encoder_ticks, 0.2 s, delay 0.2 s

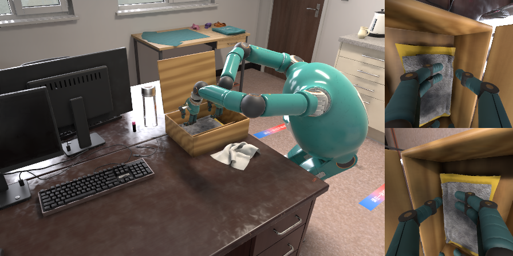R joints 142 23 -100 80 95 -93 -47, 535 25 81, 27 -40 -88, -58 66 -48, 23, tips 0 -21 145, 12 19 147, -12 19 147. L joints 122 66 -87 89 -84 54 2, 665 130 85, 36 -32 -87, 57 -67 48, 23, tips 0 21 146, 12 -19 147, -12 -20 147. Torso joints 323. Base. Camera 476 1433 810, 10 -86 -51, -99 -12 1
3659,2306,909,2962,3131,989,1510,23,0,-21,145,12,19,147,-12,19,147,3434,2802,1061,3065,1097,2667,2071,23,0,21,146,12,-19,147,-12,-20,147,323,0,0,2048

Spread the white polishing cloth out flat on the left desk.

3699,2326,949,2958,3191,976,1491,24,0,-21,145,12,19,147,-12,20,147,3483,2819,1077,3051,1153,2772,2037,24,0,21,146,12,-19,147,-12,-20,147,322,0,0,2048
